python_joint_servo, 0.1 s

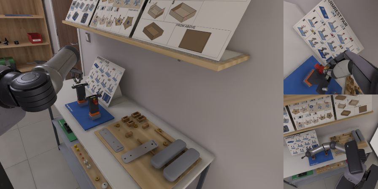R joints 100 -3 56 53 82 74 -78, 634 14 182, 0 0 -100, 74 -67 0, 2, tips 13 29 105, 14 48 106, 6 37 56, -9 35 49. Torso joints 820. Base. Camera -325 -523 655, 88 9 -47, 13 -99 5
arm.servo_j([1.749, -0.053, 0.973, 0.933, 1.423, 1.290, -1.356])
arm.gripper.move(0.002)
arm.move_thumb(0.013, 0.029, 0.105)
arm.move_index(0.014, 0.048, 0.106)
arm.move_middle(0.006, 0.037, 0.056)
arm.move_ring(-0.009, 0.035, 0.049)
torso.move(0.820)
base.move(0.000, 0.000, 0.000)

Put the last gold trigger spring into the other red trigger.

arm.servo_j([1.745, -0.052, 0.971, 0.930, 1.420, 1.286, -1.356])
arm.gripper.move(0.000)
arm.move_thumb(0.014, 0.037, 0.103)
arm.move_index(0.015, 0.040, 0.104)
